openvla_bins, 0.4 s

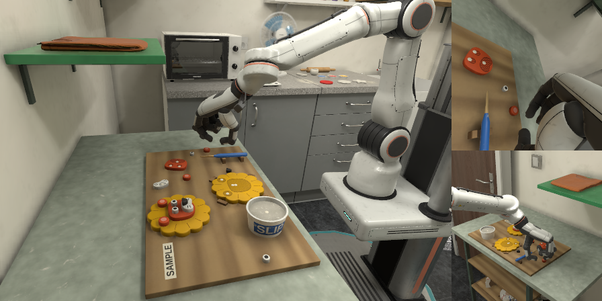R -27 -26 882, 6 77 63, -91 -22 35, 11, tips 25 43 155, 25 90 157, 9 62 105, -14 57 94, -30 55 85. Base. Camera 391, 4 -90 -43

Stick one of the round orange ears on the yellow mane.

109 131 128 127 127 129 20 128 128 128 128 128 128 128 128 128 128 128 128 128 128 128 128 128 128
